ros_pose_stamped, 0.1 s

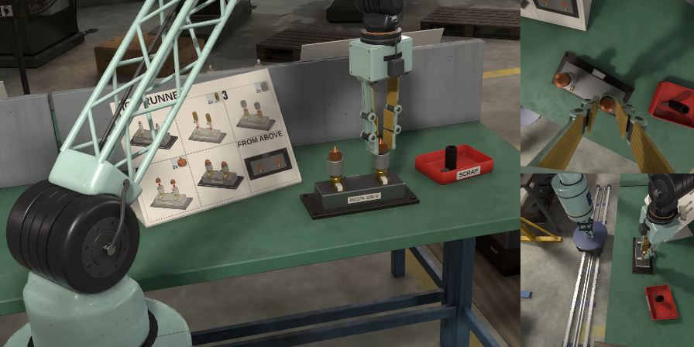R 584 -675 999, 0 0 -100, 34 -94 0, 38. Camera -969 -83 1691, 89 -17 -42, -22 -97 -7
pose: {position: {x: 0.5844, y: -0.6751, z: 0.9985}, orientation: {x: 0.985, y: 0.170, z: 0.001, w: 0.001}}
gripper: {position: 0.0379}

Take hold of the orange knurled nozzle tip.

pose: {position: {x: 0.5846, y: -0.6750, z: 0.9985}, orientation: {x: 0.971, y: 0.238, z: 0.001, w: 0.001}}
